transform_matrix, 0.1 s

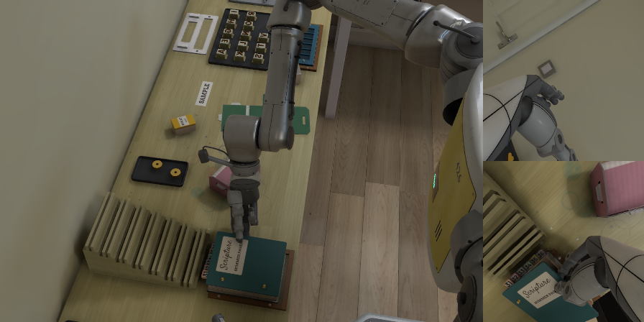R 480 -70 54, -19 87 -46, 5 -46 -88, 0, tips 18 44 133, 25 58 133, 4 59 132, -11 43 72. L 486 331 371, 79 -60 12, -61 -79 -2, 104, tips 9 10 133, 25 -112 135, 6 -113 135, -11 -113 131. Base. Camera 360 665 1176, 10 -64 -76, -98 -17 1
right matrix: 0.981 0.047 -0.190 0.480 0.190 -0.464 0.866 -0.070 -0.047 -0.885 -0.464 0.054; gripper: 0.000; thumb: 0.018 0.044 0.133; index: 0.025 0.058 0.133; middle: 0.004 0.059 0.132; ring: -0.011 0.043 0.072
left matrix: -0.107 -0.606 0.788 0.486 0.062 -0.795 -0.603 0.331 0.992 -0.016 0.123 0.371; gripper: 0.104; thumb: 0.009 0.010 0.133; index: 0.025 -0.112 0.135; middle: 0.006 -0.113 0.135; ring: -0.011 -0.113 0.131
base: 0.000 0.000 0.000

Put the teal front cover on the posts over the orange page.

right matrix: 0.981 0.044 -0.190 0.480 0.188 -0.467 0.864 -0.071 -0.050 -0.883 -0.467 0.054; thumb: 0.019 0.048 0.131; index: 0.024 0.056 0.132; middle: 0.004 0.057 0.131
left matrix: -0.109 -0.606 0.788 0.486 0.062 -0.795 -0.604 0.331 0.992 -0.017 0.124 0.371
